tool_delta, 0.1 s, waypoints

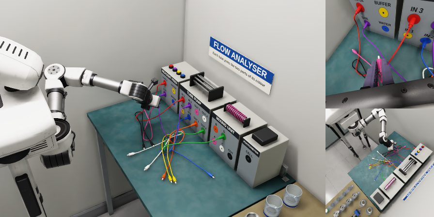R -44 895 1274, 26 73 63, 92 1 -39, 10. Base. Camera 1028, 0 58 81, 100 0 0

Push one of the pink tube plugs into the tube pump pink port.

R470599449465502535490 B500500500
